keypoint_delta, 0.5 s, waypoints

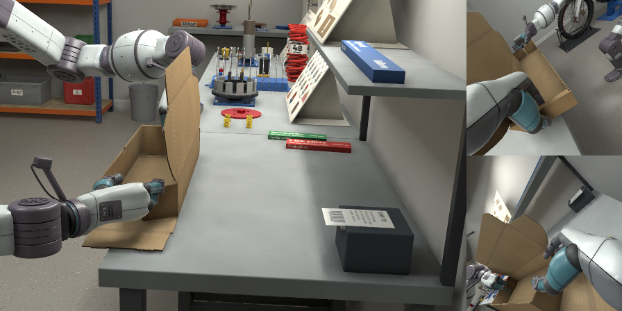R -173 410 1134, 6 11 99, 100 -2 -6, 32, tips 30 22 153, 25 96 155, 9 54 91. L -145 444 1566, 1 100 6, 6 -6 100, 7, tips 22 -37 153, 24 -74 154, 9 -56 77. Base. Camera 1221, 1 29 96, 100 -4 0

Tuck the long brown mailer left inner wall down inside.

R500508500496500501505502500t491496500i497502500m500500498 L503489504497502485498499499t504463484i506532485m500501502 B500500500
